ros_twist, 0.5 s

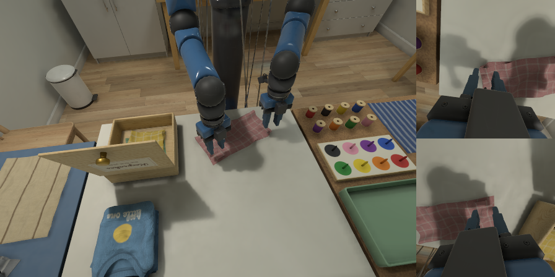R 474 -155 64, 10 4 -99, 42 -91 1, 32. L 398 62 62, 10 2 -99, 8 -100 -2, 32. Base. Camera 826 -203 609, -58 4 -81, 13 99 -4

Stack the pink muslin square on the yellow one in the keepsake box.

right_twist: {linear: {x: -0.093, y: 0.009, z: 0.027}, angular: {x: -0.05, y: 0.12, z: -0.02}}
right_gripper: {position: 0.036}
left_twist: {linear: {x: 0.022, y: -0.014, z: 0.029}, angular: {x: 0.01, y: 0.18, z: -1.32}}
left_gripper: {position: 0.035}
cmd_vel: {linear: {x: 0.000, y: 0.000}, angular: {z: 0.000}}
